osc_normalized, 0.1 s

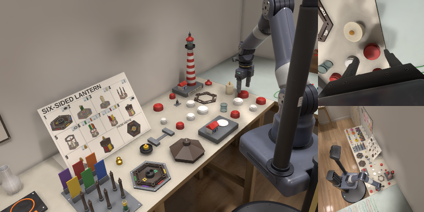R 506 -89 54, -1 1 -100, 40 -92 -1, 77. Base. Camera -595 733 772, 82 -25 -52, -34 -94 -8

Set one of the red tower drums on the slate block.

[0.001, 0.000, -0.002, 0.000, 0.000, 0.000, -0.40, 0.000, 0.000, 0.000]
